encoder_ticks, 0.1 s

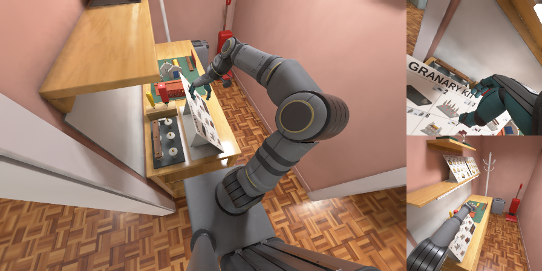R joints 78 21 81 99 15 65 -75, 448 34 303, 0 1 -100, 35 94 0, 45, tips 12 10 105, 18 68 105, 4 68 105. Torso joints 578. Base. Head -15 58. Camera 6 141 715, 51 -14 -85, -26 -97 0
2940,2292,2965,3169,2221,2791,1192,45,12,10,105,18,68,105,4,68,105,578,0,0,2048,1878,2707

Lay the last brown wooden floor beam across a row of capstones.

2958,2317,2937,3165,2196,2800,1166,46,12,10,104,18,69,105,4,68,105,578,0,0,2048,1878,2707
